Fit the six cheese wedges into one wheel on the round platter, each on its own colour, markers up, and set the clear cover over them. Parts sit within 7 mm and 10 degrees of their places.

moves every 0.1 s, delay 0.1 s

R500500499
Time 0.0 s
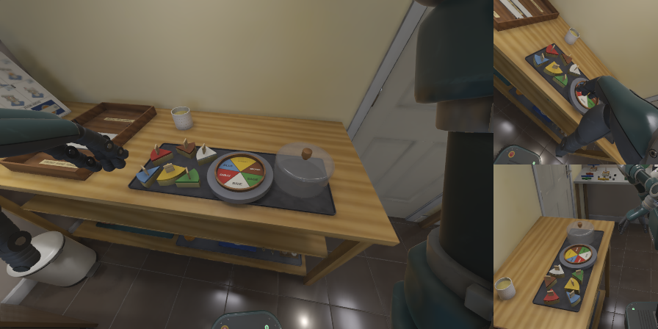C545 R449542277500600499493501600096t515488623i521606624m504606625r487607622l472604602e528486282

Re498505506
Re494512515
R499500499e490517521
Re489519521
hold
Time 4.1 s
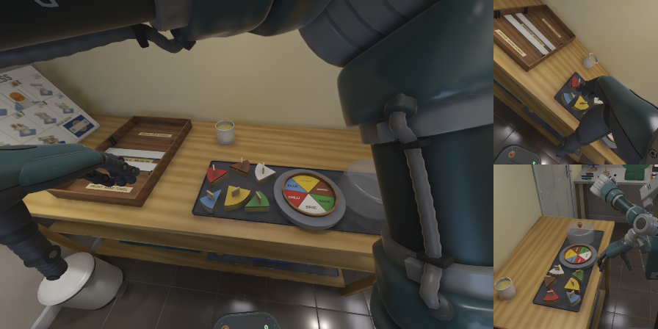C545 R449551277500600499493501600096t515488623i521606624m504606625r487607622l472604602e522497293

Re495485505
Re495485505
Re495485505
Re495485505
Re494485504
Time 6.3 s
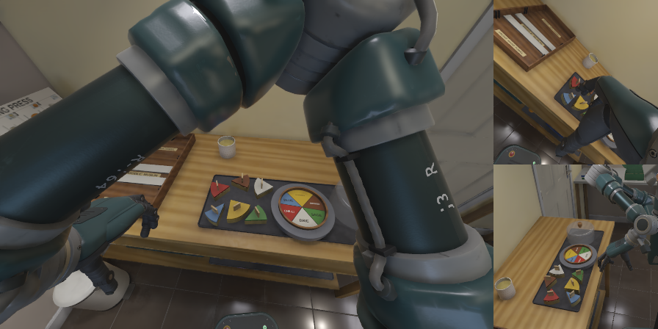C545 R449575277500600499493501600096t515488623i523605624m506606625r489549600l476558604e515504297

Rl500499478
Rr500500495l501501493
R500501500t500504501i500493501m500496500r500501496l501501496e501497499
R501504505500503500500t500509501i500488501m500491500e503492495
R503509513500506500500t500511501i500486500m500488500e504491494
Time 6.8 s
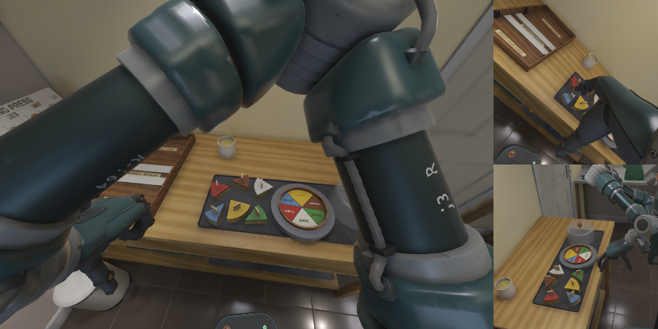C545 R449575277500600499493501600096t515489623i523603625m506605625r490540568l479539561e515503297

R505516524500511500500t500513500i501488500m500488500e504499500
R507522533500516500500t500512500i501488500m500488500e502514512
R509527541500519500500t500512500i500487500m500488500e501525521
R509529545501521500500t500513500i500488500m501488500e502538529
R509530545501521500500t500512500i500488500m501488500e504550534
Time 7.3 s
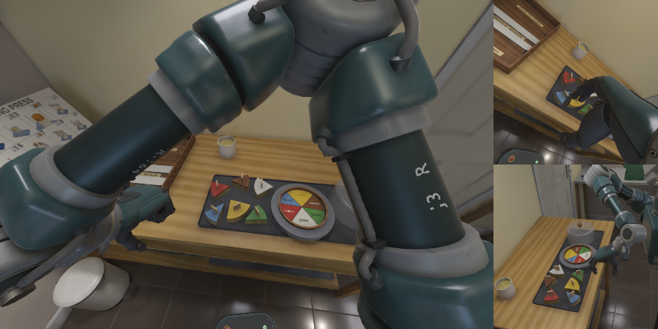C545 R452584291500600499516501599060t515508624i524581625m506586625r490540566l479539559e517506301

R510531543501521500500t500510500i500488500m500488500e507558533
R510530543501521500500t500509500i500495500m500488500e508553526
R510530544501521500500t500509500i500496500m500495500e509548520
R510530544501521499500t500503500i500498500m500495500e506541514
R510531544501521499500t500504500e505541511
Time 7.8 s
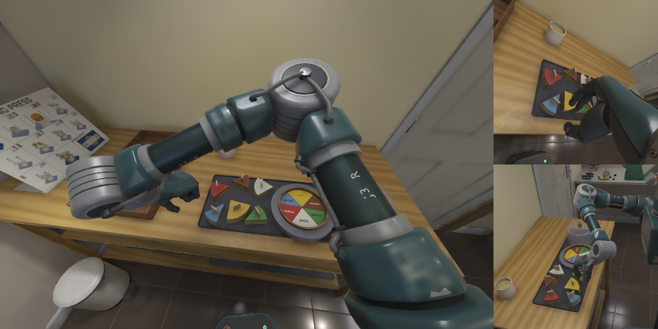C545 R456600315500600499551501586028t515524624i524567625m507568625r490540566l479539559e520533315

R509530544501521500500t500505499i499497499m500496499r500500499e503540508
R509530544501521500500t500501500i500499500m500499500e504542506
R510530544501521500500t500501500i500501500e500536503
R510530544501521500500i500501500
R509529544501521500500e490528497
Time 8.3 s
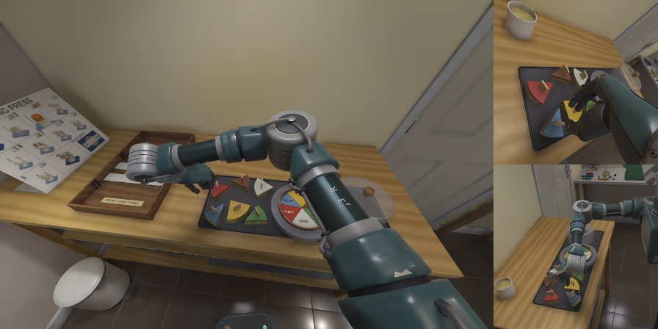C545 R462617338501600499580500560021t515528624i524564625m506565625r490540566l479539559e522555319

R508530542501520500500e484532495
R507529537501517500500e482527493
R505525529501513500500
R503519517501508501500
R501512508501504501500
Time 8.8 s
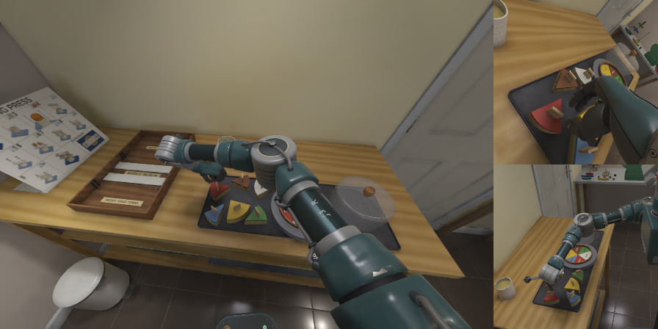C545 R466631359501600499595499531021t515529624i523565625m506565625r490540566l479539559e514567316

R500505502501502500500
hold
hold
hold
hold
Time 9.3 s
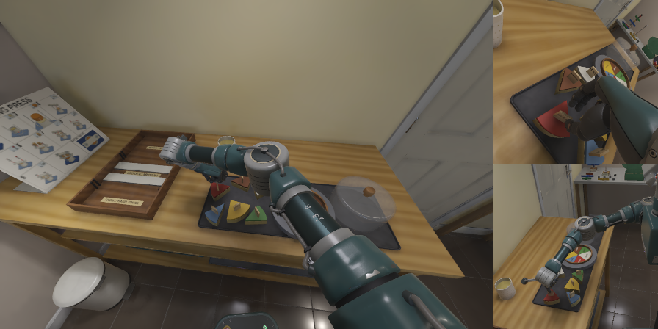C545 R466635362501600500596499527021t515529624i523565625m506565625r490540566l479539559e511569315

hold
R500499498
hold
R500499498
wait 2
R500504501t500504500i500498500m500496500
R501510502499500501500t500505500i500496500m500495500e496511497
R501516502m500494500e496517495
R501517501t500504500i500496500m500494500e495514495
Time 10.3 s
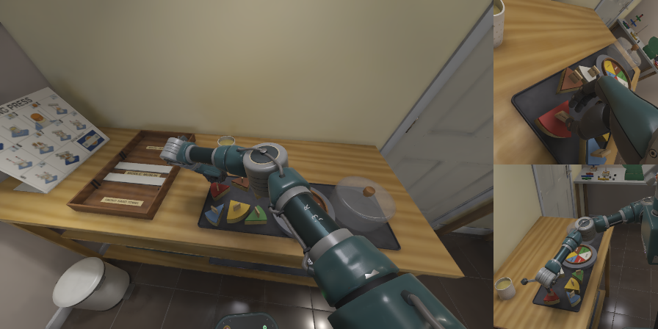C545 R466637362500600499596500527015t515532624i523563625m506562626r490540566l479539559e511570314

R500513499t500504500i500496500m500494500e495510496
R500508499t500504500i500496500m500494499
Rt500504500i500496500
Rt499500500i500496500m500500499
Ri500496500m500501500
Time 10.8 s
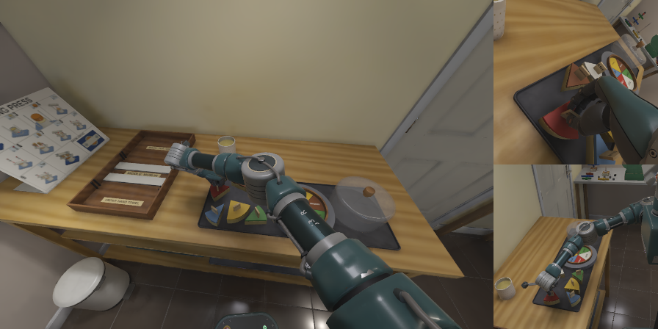C545 R466643363500600499596500527004t515536625i523557625m507554625r490540566l479539559e510575313

Ri500495500
R500500498t501505499i500499500m500498500
Rt501510497i499498498m499496498r500500498l500500498
Rt501511497m499496498r500500497
Ri499496498m500496498r500500497l501500497
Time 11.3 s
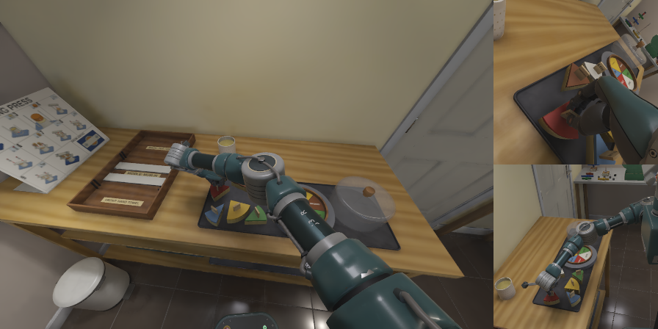C545 R466643363500600499596500527002t515537624i524555626m506554625r490540565l479539559e510575313

Rr500500497
Rr500500497l501500498
Rr500500497l500500498
hold
Rr500500497l500500498
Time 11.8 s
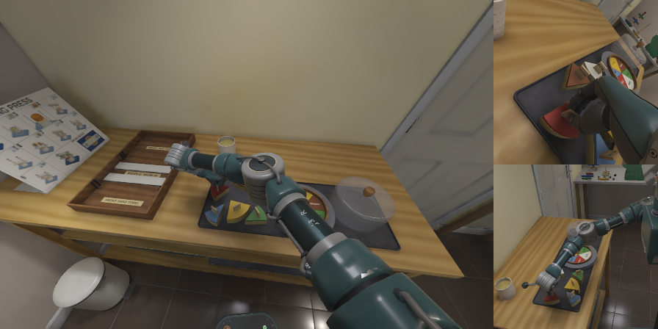C545 R466643363500600499596500527001t515538624i524555625m507554625r490540560l479540554e510575313

hold
R501500499r500501498l500501498
hold
R501500498
Rr499501499l500501499
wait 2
R500493499r500502499
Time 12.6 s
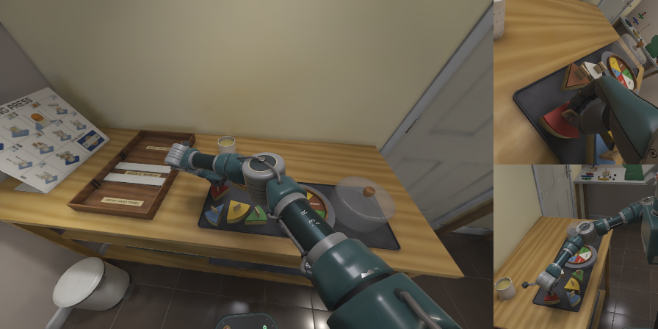C545 R467643363500600499596500527001t515538624i524555625m507554625r490541557l478541551e510575313

R500485499
R500471499
R502460498
R508457495
R517462492
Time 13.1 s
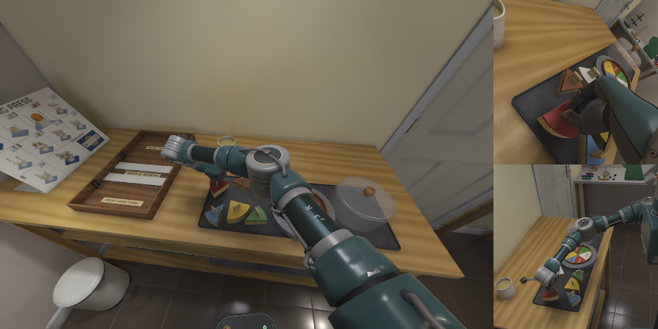C545 R467633363500600499596500527001t515538624i524555625m507554625r490543556l478541551e513569315

R530475488499499500500
R541486485499498500500e548484511
R548495482499497499500e552475508
R551498481
R552500479499498499500
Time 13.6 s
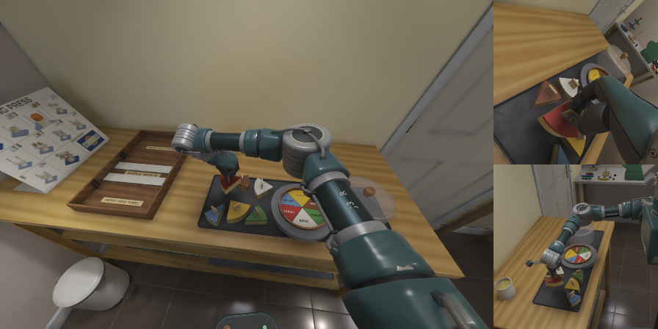C545 R483621357500600499596500530001t515538624i524555625m507554625r490543556l478541551e534559320

R552501479499498499500e541455495
R552501480499498499500e534442491
R552498480499498499500e538459488
R551500479e545486487
R552500481499498499500e548492484
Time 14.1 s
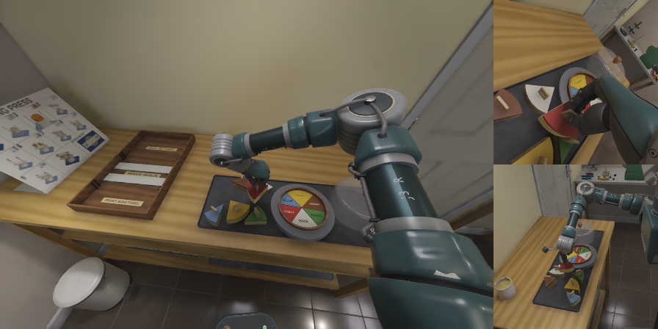C545 R511622347501600498594499533001t515538624i524555625m507554625r490543556l478541551e558541317

R551501480499498499500e545495482
R547502480499498499500e545498480
R539506484500498499500e539507482
R529512488
R517515492500499499500
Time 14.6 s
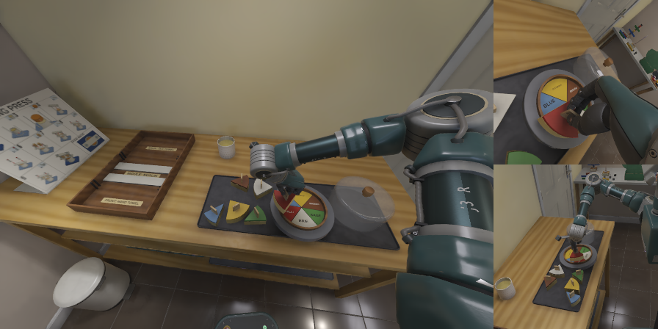C545 R535623338502600497593499537001t515538624i524555625m507554625r490543556l478541551e581540308

R506512496
R501507498
hold
hold
hold
